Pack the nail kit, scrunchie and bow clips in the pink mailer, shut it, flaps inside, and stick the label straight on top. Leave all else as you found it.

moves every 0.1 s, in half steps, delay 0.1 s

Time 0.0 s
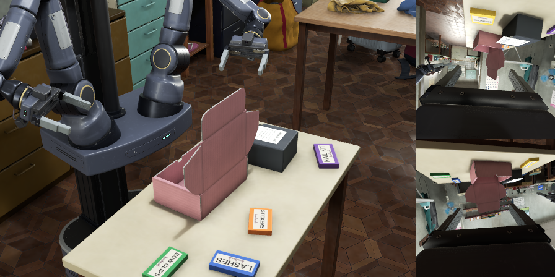C531 R421659543593532480523495597110e388591611 L526662619469538413594501467110e488595702

hold
B501495503
B505483509
B510468518
L495498493 B515457525
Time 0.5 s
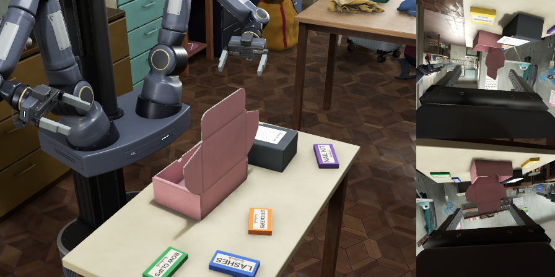C531 R421659542593532481522495597110e387591608 L525662619470537412595501468110e486595700

R498502494 B516452528
B516451527
B513458523
B510470518
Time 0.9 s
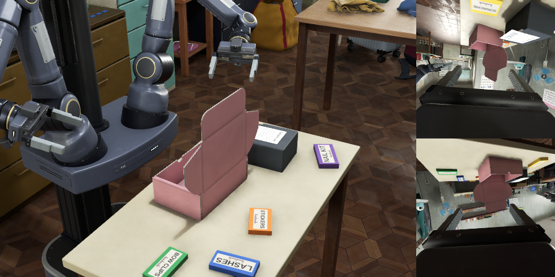C531 R420660519594532489513494599110e381591586 L517662605478538410597501477110e473595686

B505485509
hold
hold
hold
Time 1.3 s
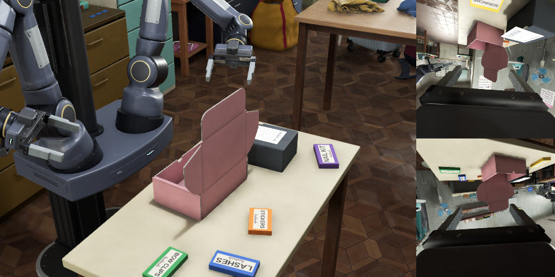C531 R421659513594532492511494599110e380591577 L516662601480538409598501479110e468595680

hold
R497500499
hold
hold
R498500501458486504500 L520494492506498500473
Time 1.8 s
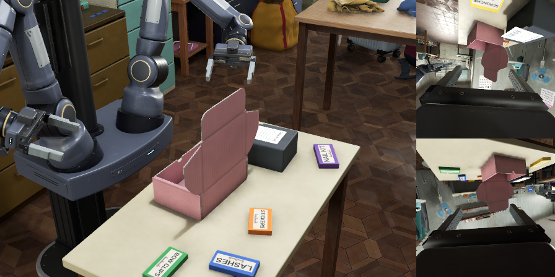C531 R421659514594532491511495599110e380591577 L516662602480538409598501479110e468595680

R498500501417472508500 L546488481513498499500
R500498500400466509500 L568482472518498497500
R500498500400466509500 L582478468522496495500
R500500500400466509500 L588478466524494496500
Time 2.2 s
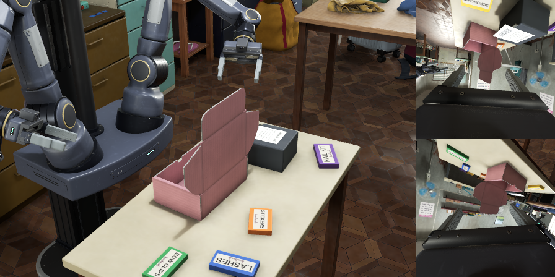C531 R421659514594532491497534594110e378591577 L522660599481544412598502480094e473595678

R500500500400468509500 L590484465524494496500
R498500501402468510500 L590498467524494496500
R499498503401466511500e499500503 L590512467526494496500
R498498501398466510500 L587534469528494495500
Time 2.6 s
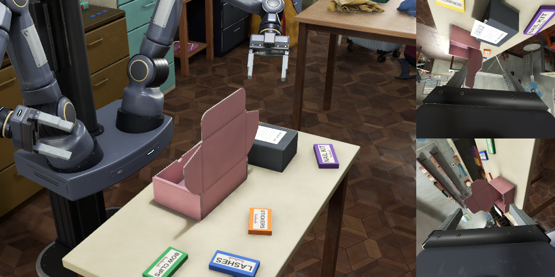C531 R421659514595531491475587541110e376591578 L542657592486560421599502484083e486598670

R500500500400466509500 L579552472526494496500
R498500501400466509500 L572564475526494494500
R498498501400466509500 L567572479524494495500
R498498501398466510500 L563576480524494495500
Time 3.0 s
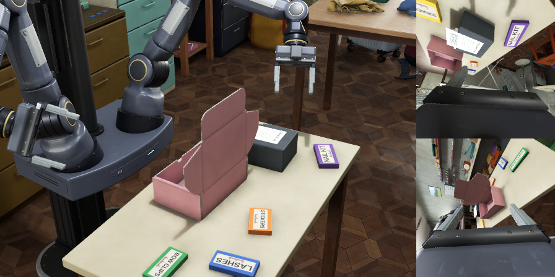C531 R421659514595531492468583455110e375591578 L563667584491577436599502489083e500605657

R499500503402468510500 L561576481524494496500
R497500503398466510500 L563576480524496496500
R500500500407468510468e496502502 L560570482522496495500
R510506494440476512500 L550558484517496495500
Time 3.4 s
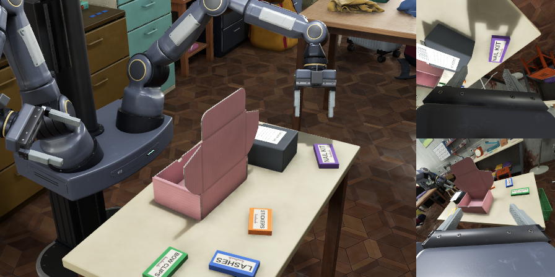C531 R421660514595532492484524404110e372592579 L577684579495587452600502493083e512616642

R521512487473486518500 L537544489514496497500
R531518481486488523500 L517522495508498499500
R536524477487486527500 L504504500
R539526473486484529500
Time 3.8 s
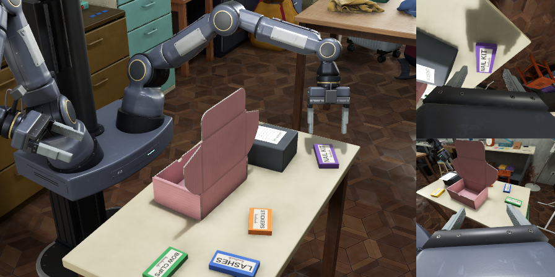C531 R426662511591542495498493400089e371592578 L585694577498592461600501495083e518626634

R541526473484484530500
R539526473486484529500
R539526473486484529500
R539524473484484530500
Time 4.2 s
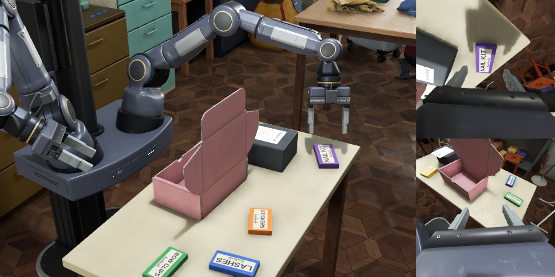C531 R435668505579561500513483402078e371593570 L586694577498592461600500495083e518626634

R537524474484486530500
R536524472486486529500
R537524470486484529500
R538524471484484530500
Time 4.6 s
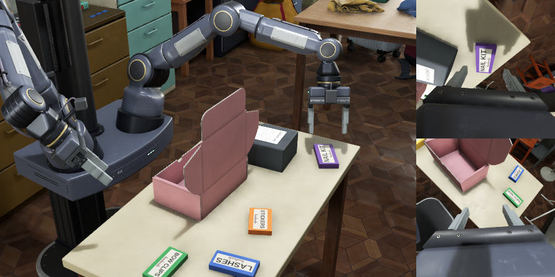C531 R443674498563577501530478407078e372594559 L586694577498592461600500495083e517626634

R538524471484484530500
R537522470484484528500
R535522470484484528500
R535522470484484530500
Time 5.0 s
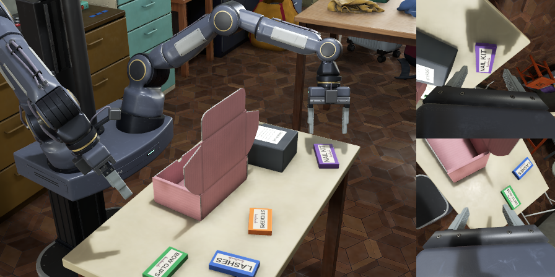C531 R452680491544590499546476415078e377597546 L586694577498592461600500495083e517626634

R535522470484484530500
R536522468484484530500
R535520468484484530500
R536520468484484530500
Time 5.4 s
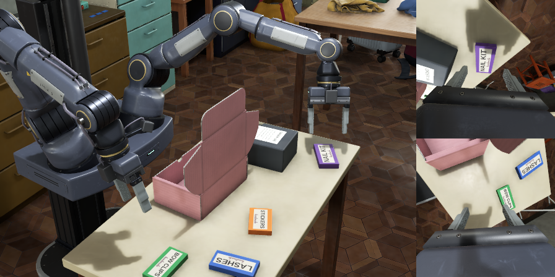C531 R461685484523597492562479424078e387602533 L586694577498592461600500495083e517625634

R537520470484484530500
R536520468484484530500
R536518468484484530500
R537518470484484530500
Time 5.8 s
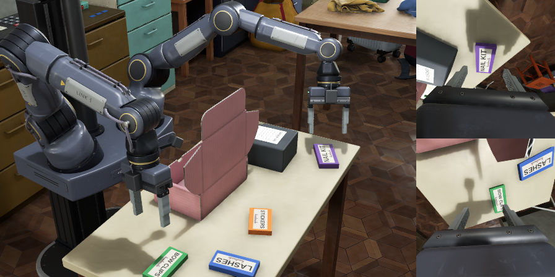C531 R469689477502598483574487434078e403608525 L586694577498592461600500495083e517625634

R537518470485484528500
R531514474488486524500
R520508481491490519500
R511504489493494509500 L498498501
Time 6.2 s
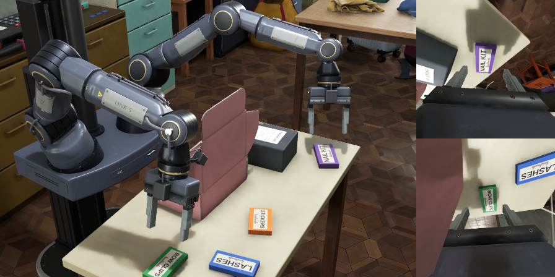C531 R477693470484595472583498444078e419616522 L586694577498592461600500495083e517625634

hold
hold
hold
hold
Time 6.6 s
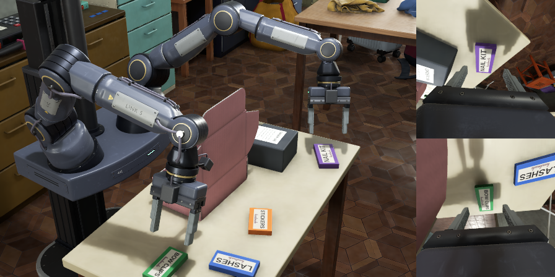C531 R478694469481593469585500447078e422618522 L586694577498592461600500495083e517625634

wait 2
R497498503 L497496503
hold
R498496501 L498498501
hold
L498498501
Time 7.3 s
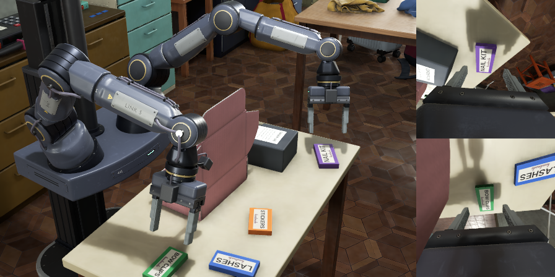C531 R478694469481593469585500447078e422617522 L586694577498592461600500495083e517625634

L497508497
L496526491
L497546482
L495558478501500497500
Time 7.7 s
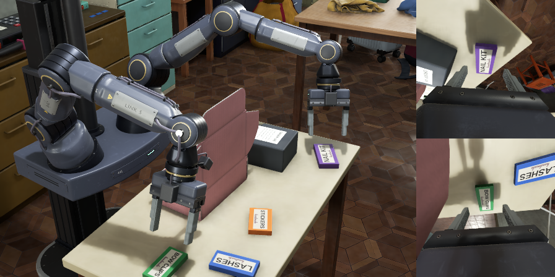C531 R478694469481593469585500447078e422617522 L585696576498592461600500495083e518626633

L495556478501500497468
L497544482
L497530488
L498512496
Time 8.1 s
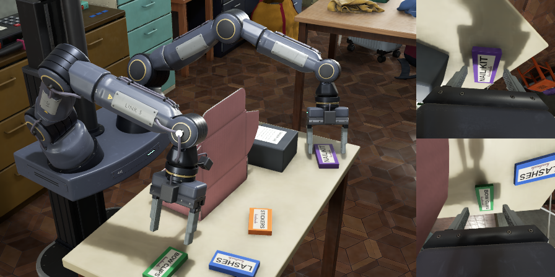C531 R478694469481593469585500447078e422617522 L585708571499592462600499495083e520631629

hold
hold
hold
hold
L498484501
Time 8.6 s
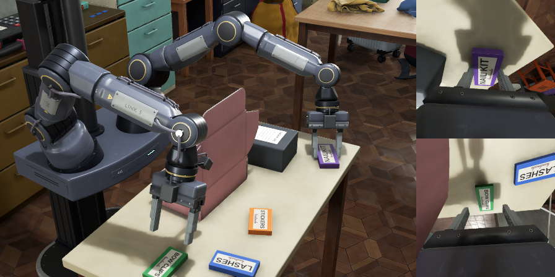C531 R478694469481593469585500447078e422617522 L585710570499592462600499495053e520632629

L498460501
L498430501500504500500
L496408502500508500500
L484406504500512500500
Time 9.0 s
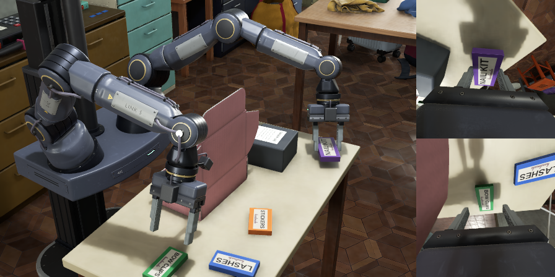C531 R478694469481593469585500447078e422617522 L585704570499592462600499495053e519629629

L463410511500514500500
L438434517500514500500
L412458523500516500500
L401484528501514502500
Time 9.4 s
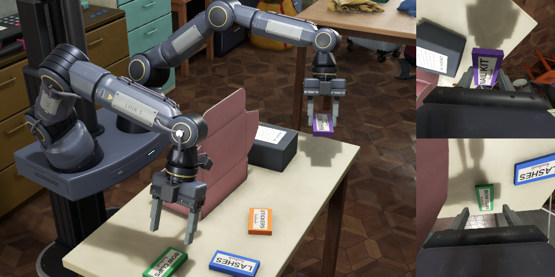C531 R478694469481593469585500447078e422617522 L577684572495592462599499484053e512620633

L400494530501512502500
L400500530500512500500
L397502529500512500500
L398502525501514502500
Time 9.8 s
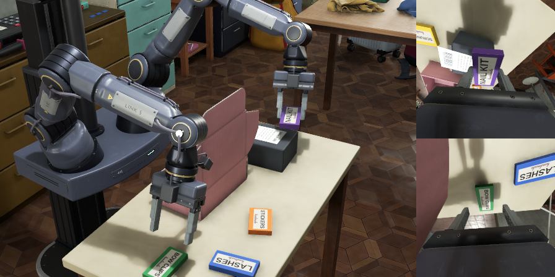C531 R478694469481593469585500447078e422617522 L556682578491592463597499475053e500605644

L397502518501514502500
L399502502500514500500
L402502482500514500500
L412502458501514502500
